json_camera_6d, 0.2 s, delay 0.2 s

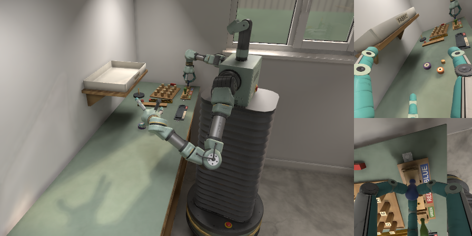R 96 -304 2227, -3 88 48, 60 40 -69, 20, tips 0 -20 131, 15 8 132, -15 8 132. L -160 -34 1372, -32 -30 90, 95 -18 27, 142, tips 0 82 147, 71 -41 147, -71 -41 147. Base. Camera 875, 2 -88 -48
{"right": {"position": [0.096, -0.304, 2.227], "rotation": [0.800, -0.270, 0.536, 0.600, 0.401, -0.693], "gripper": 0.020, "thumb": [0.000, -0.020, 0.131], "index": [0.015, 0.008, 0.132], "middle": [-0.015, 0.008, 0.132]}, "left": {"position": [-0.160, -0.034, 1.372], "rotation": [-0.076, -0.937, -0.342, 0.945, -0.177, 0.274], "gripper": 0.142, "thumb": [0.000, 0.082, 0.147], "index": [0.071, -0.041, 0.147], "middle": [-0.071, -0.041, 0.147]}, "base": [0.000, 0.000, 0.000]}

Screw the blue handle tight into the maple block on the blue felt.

{"right": {"position": [0.096, -0.302, 2.228], "rotation": [0.999, 0.031, -0.008, -0.022, 0.477, -0.878], "gripper": 0.005, "thumb": [0.000, -0.017, 0.129], "index": [0.008, 0.005, 0.128], "middle": [-0.008, 0.004, 0.127]}, "left": {"position": [-0.160, -0.034, 1.372], "rotation": [-0.077, -0.936, -0.343, 0.945, -0.178, 0.273], "gripper": 0.142, "thumb": [0.000, 0.082, 0.147], "index": [0.071, -0.041, 0.147], "middle": [-0.071, -0.041, 0.147]}, "base": [0.000, 0.000, 0.000]}
